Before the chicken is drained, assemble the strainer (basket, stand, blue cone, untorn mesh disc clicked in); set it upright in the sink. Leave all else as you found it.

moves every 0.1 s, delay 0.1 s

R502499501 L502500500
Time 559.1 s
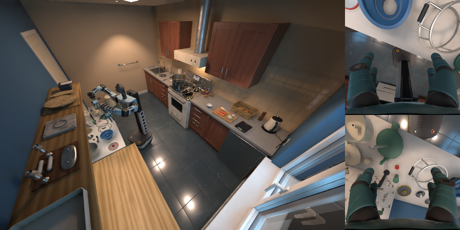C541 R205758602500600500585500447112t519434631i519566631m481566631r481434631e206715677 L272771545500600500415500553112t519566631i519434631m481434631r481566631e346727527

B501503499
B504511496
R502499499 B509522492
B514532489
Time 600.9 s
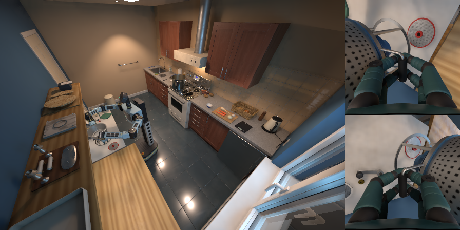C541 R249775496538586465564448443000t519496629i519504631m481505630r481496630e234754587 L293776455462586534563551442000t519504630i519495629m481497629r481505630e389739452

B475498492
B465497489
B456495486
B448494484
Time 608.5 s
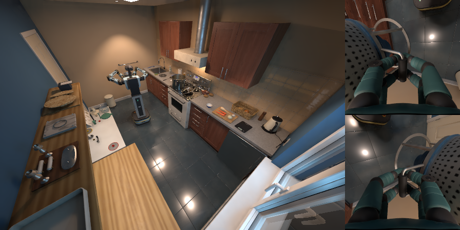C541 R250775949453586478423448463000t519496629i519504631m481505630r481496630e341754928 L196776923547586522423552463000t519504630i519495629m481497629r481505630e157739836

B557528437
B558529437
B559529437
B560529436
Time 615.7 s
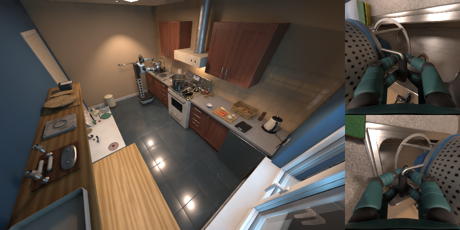C541 R396779999470585542451448570000t519496629i519504631m481505630r481496630e386755999 L361779999530585457451552570000t519504630i519495629m481497629r481505630e268741999

R510536521 L508536523
R501537522 L499538524
R494537523 L492538526
R490536526 L489536529
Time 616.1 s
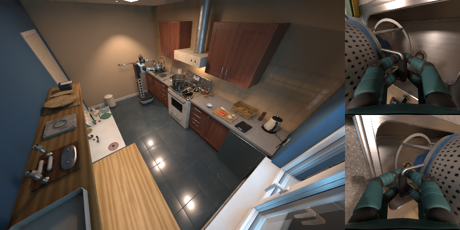C541 R401790999470585542451448570000t519496629i519504631m481505630r481496630e386759999 L366791999530585457451552570000t519504630i519495629m481497629r481505630e273745999

R489534530 L488533533
R490531533 L489530536
R491529534e490507536 L489529537
R492530533e488506537 L491531535
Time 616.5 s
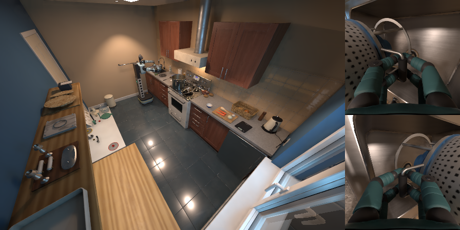C541 R398802999470586542451448570000t519496629i519504631m481505630r481496630e384764999 L363802999530585457451552570000t519504630i519495629m481497629r481505630e272751999

R494533530e486507536 L492533532
R497537523 L496537525
R501541516 L499540518
R503541509 L501541511
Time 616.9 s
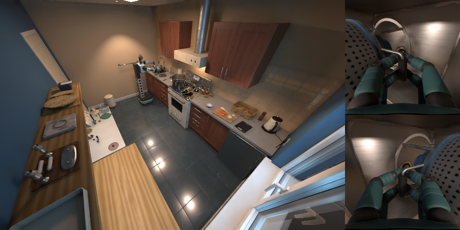C541 R396813999470586542451448570000t519496629i519504631m481505630r481496630e380766999 L361813999530585457451553570000t519504630i519495629m481497629r481505630e275756999

R504539504 L502539506
R503532500 L502532502
R502524498 L501523500
R501517497 L500516499
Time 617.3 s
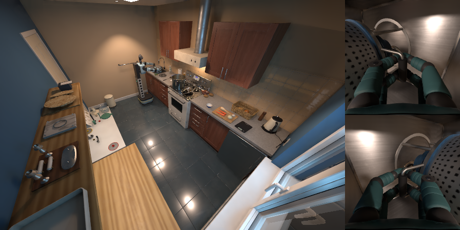C541 R397826999470585542451448570000t519496629i519504631m481505630r481496630e375771999 L362827999530585457451553570000t519504630i519495629m481497629r481505630e281763999

R500514497 L498513499
R500513497 L498512499
R499512497 L497511499
L498507499
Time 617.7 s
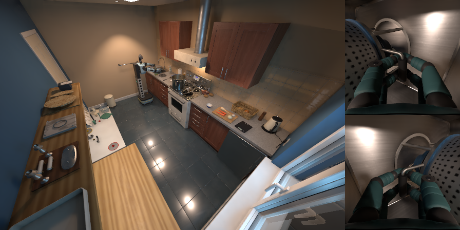C541 R397832999470586542451448570000t519496629i519504631m481505630r481496630e373773999 L363833999530585457451552570000t519504630i519495629m481497629r481505630e284766999

R500503496
L498503498501500501500
R500502497 Lm500536469
hold
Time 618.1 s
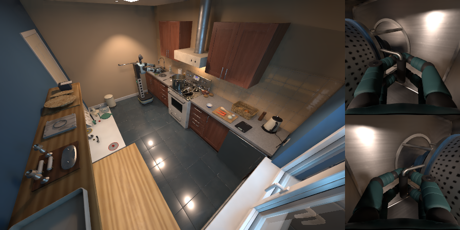C541 R397834999470585543451448570000t519496629i519505631m481505630r481496630e372773999 L363834999530585458451552570000t519504630i519495630m481496629r481505630e286767999

R499503497
R499499498
hold
Lt499474481i500536469m500535469r500464469
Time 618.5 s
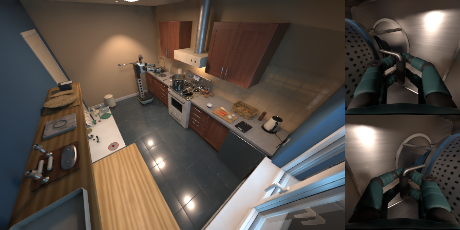C541 R397834999471586543451448570000t519496629i519505631m481505630r481496630e372773999 L363835999530586458451551570000t519504630i519495630m481496629r481505630e286767999

Lt499475481i500535469m500534469
R499499498t500524483i500462466 Lr500465469
Rm500465468r500537466 Lt500476482i500534469m500533469r500466469
Rt500523482i500463466 Lt500477482i500533469m500532469r500467469
Rt500522483i500464467m500466469r500536467 Lt500478483m500532470
Rt500521483i500464466m500467469r500535467 Lt500479483i500532471m500531471r500469471
Rt500517487i500468472m500470474r500530472 Lt500483486i500528475m500527475r500473475
Rt500503495i500486488m500487489r500512488 Lt500497496i500510491m500510491r500490491
Rt500485502i500511500m500510500r500487500 Lt500516503i500487502m500486502r500513502
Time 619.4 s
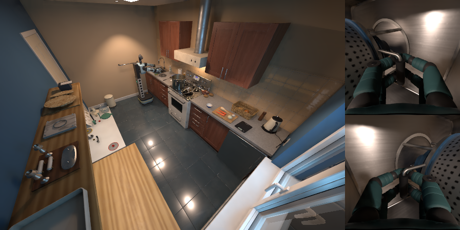C541 R398834999471586542451448570000t519496627i519505629m481506628r481497629e372773999 L363835999529586458451551570000t519505627i519495627m481496627r481505627e286767999

Rt500479504i500522503m500520503r500477503 Lt500522505i500477505m500477505r500522505
Ri500523504 Lt500520504i500476506m500477505r500521505
Rt500491502i500514503m500513503r500486503 Lt500509501i500486503m500486503r500513503
R500496496i500504501m500504501r500496501 L498495500t500501500i500496501m500496501r500504501
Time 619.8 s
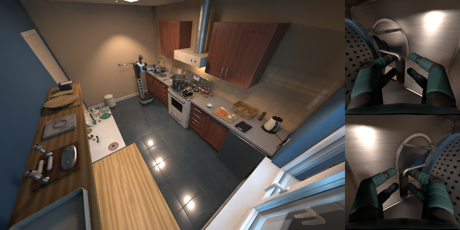C541 R398834999471586542451448570027t519477630i519520631m481520630r481480630e372773999 L363835999530586458451551570029t519524631i519479630m481479630r481521630e285767999

R502490492t500502500i500499500 L495487503t500498500i500502500m500501500r500499500
R505482488i500498500m500498500r500502500 L493479507t500497500i500503500m500503500r500498500
R507476485t500502500i500497499r500502500 L490473509i500503500m500503500r500497500
R508468485t500502500m500498500r500502500 L490467510t500498500i500503500m500503500r500497500
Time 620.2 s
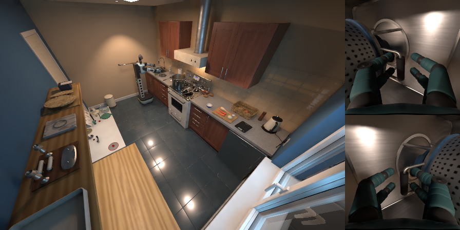C541 R398832999471586542451448570031t519477630i519524632m481524631r481476631e374773999 L362832999529586458451551570033t519524631i519475631m481475631r481525631e284765999

R508460484i500498500r500502500 L489459512t500498500
R506452486m500498500 L490451510i500502500m500502500r500498500
R503446490i500499500 L492444504
R495444491i500499500r500501500 L490443497t500499500
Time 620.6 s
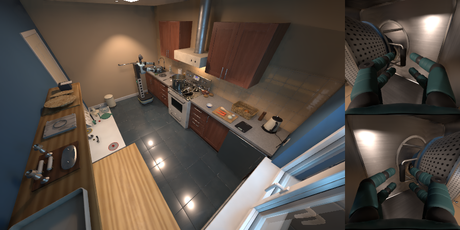C541 R401820999471586543451448570027t519478630i519522631m481522631r481478631e378769999 L359820999530586458451551571028t519522631i519478631m481478631r481522631e280760999

R485447487t500501501e512481482 L483446489i500501500m500501500r500499500
R475453482i500499500r500501500 L475452482
R467460476i500499500m500499500r500501500 L467459476t500499500i500501500m500501500r500499500
R466468476t500501500 L466467475
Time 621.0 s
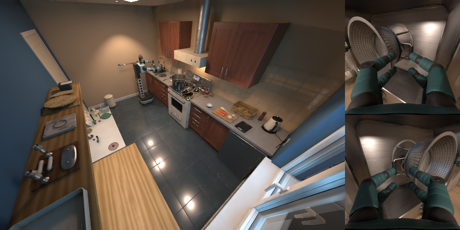C541 R398803999471586543451449570026t519479631i519521631m481521631r481479631e382764999 L355803999530586459451551571026t519521631i519479631m481479631r481521631e270752999

R470476479 L470475478
R479484485 L479484484
L489491490
R495497496
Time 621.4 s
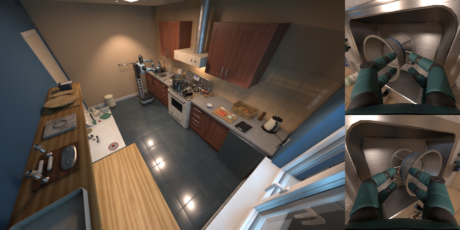C541 R389794999472586543450449570024t519480631i519520631m481520631r481480631e385762999 L345793999530586459451551571024t519520631i519480631m481480631r481520631e257748999

hold
hold
hold
hold
hold
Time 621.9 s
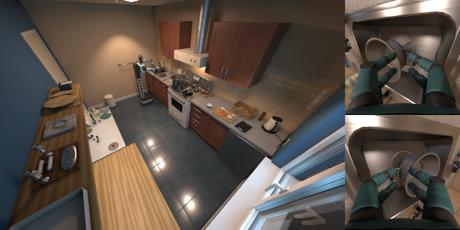C541 R388793999471586543451448570024t519480631i519520631m481520631r481480631e385762999 L344793999530586458451551570024t519520631i519480631m481480631r481520631e255748999

R500500497 L500500498
hold
L500499497
hold
hold
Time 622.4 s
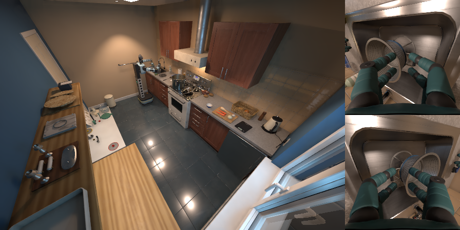C541 R388793999471586542451448570024t519480631i519520631m481520631r481480631e385762999 L344793999529586458451551570024t519520631i519480631m481480631r481520631e255748999

hold
hold
hold
hold
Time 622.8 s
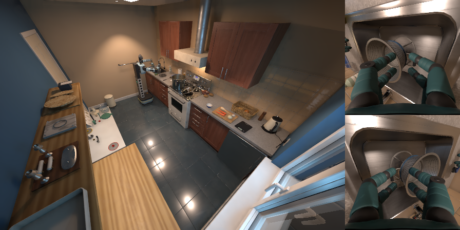C541 R388793999471586542451448570024t519480631i519520631m481520631r481480631e385762999 L344793999530586458451551570024t519520631i519480631m481480631r481520631e255748999

hold
hold
hold
hold
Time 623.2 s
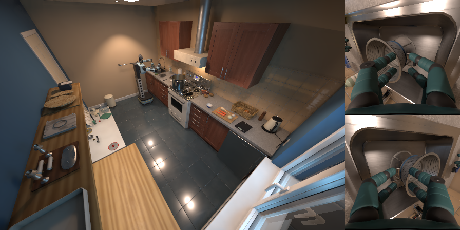C541 R388793999471586542451448570024t519480631i519520631m481520631r481480631e385762999 L344793999530586458451551570024t519520631i519480631m481480631r481520631e255748999

done
